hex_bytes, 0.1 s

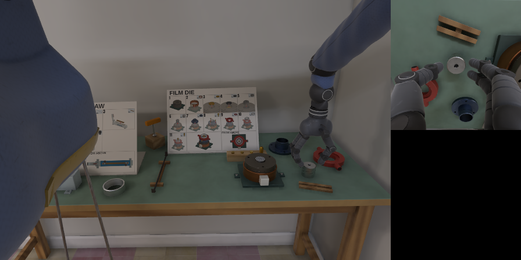R 416 521 859, 0 100 -1, -100 0 6, 55, tips 0 -40 177, 15 38 178, -15 39 178. Base. Camera 1410, -2 41 91, 100 4 0

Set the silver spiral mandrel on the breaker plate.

7FC7FD85F800800800A33800800800800800800800800800800800800
